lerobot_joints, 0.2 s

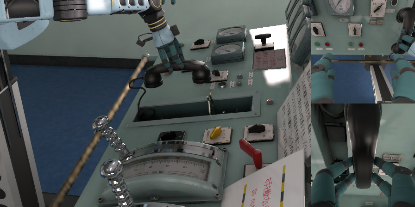R joints 95 -1 -108 67 -100 67 158, 578 56 1007, 38 1 -93, -8 100 -2, 31, tips 19 -22 130, 19 25 131, -19 23 131, -19 -22 131. L joints 114 44 -100 81 -74 99 -53, 531 251 1183, 0 0 -100, 0 -100 0, 112, tips 19 66 131, 19 -66 131, -19 -66 131, -19 66 131. Torso joints 780. Camera 837 -1268 1590, -22 85 -47, 97 22 -6
{"right_j1.pos": 95.1, "right_j2.pos": -0.6, "right_j3.pos": -108.0, "right_j4.pos": 67.2, "right_j5.pos": -99.7, "right_j6.pos": 66.6, "right_j7.pos": 158.1, "right_grip.pos": 28, "right_thumb_x.pos": 18.7, "right_thumb_y.pos": -22.4, "right_thumb_z.pos": 130.3, "right_index_x.pos": 18.6, "right_index_y.pos": 24.9, "right_index_z.pos": 131.4, "right_middle_x.pos": -18.6, "right_middle_y.pos": 22.8, "right_middle_z.pos": 130.6, "right_ring_x.pos": -18.6, "right_ring_y.pos": -21.9, "right_ring_z.pos": 130.7, "left_j1.pos": 113.5, "left_j2.pos": 43.9, "left_j3.pos": -100.0, "left_j4.pos": 80.8, "left_j5.pos": -74.5, "left_j6.pos": 99.0, "left_j7.pos": -53.4, "left_grip.pos": 100, "left_thumb_x.pos": 18.6, "left_thumb_y.pos": 66.1, "left_thumb_z.pos": 131.0, "left_index_x.pos": 18.6, "left_index_y.pos": -66.1, "left_index_z.pos": 131.0, "left_middle_x.pos": -18.6, "left_middle_y.pos": -66.1, "left_middle_z.pos": 131.0, "left_ring_x.pos": -18.6, "left_ring_y.pos": 66.1, "left_ring_z.pos": 131.0, "t1.pos": 779.9}

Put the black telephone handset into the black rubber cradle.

{"right_j1.pos": 97.6, "right_j2.pos": 4.6, "right_j3.pos": -106.1, "right_j4.pos": 66.7, "right_j5.pos": -97.2, "right_j6.pos": 68.4, "right_j7.pos": 152.4, "right_grip.pos": 14, "right_thumb_x.pos": 18.6, "right_thumb_y.pos": 6.3, "right_thumb_z.pos": 117.4, "right_index_x.pos": 18.6, "right_index_y.pos": -17.6, "right_index_z.pos": 107.5, "right_middle_x.pos": -18.6, "right_middle_y.pos": -17.5, "right_middle_z.pos": 107.7, "right_ring_x.pos": -18.6, "right_ring_y.pos": 18.8, "right_ring_z.pos": 106.3, "left_j1.pos": 113.5, "left_j2.pos": 43.9, "left_j3.pos": -100.0, "left_j4.pos": 80.8, "left_j5.pos": -74.5, "left_j6.pos": 99.0, "left_j7.pos": -53.4, "left_grip.pos": 100, "left_thumb_x.pos": 18.6, "left_thumb_y.pos": 66.1, "left_thumb_z.pos": 131.0, "left_index_x.pos": 18.6, "left_index_y.pos": -66.1, "left_index_z.pos": 131.0, "left_middle_x.pos": -18.6, "left_middle_y.pos": -66.1, "left_middle_z.pos": 131.0, "left_ring_x.pos": -18.6, "left_ring_y.pos": 66.1, "left_ring_z.pos": 131.0, "t1.pos": 780.0}
